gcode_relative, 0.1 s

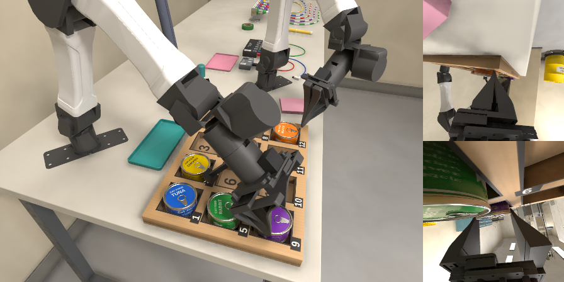R 489 -61 40, 69 34 -64, -44 90 0, 65. L 316 205 36, 12 -79 -61, 99 15 0, 0. Camera 664 -295 447, -65 40 -64, 53 85 -1

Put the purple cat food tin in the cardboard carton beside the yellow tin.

T1 G91 G1 X-0.7 Y-0.4 Z0.4 A-0.2 B0.2 C0.0 S54.7
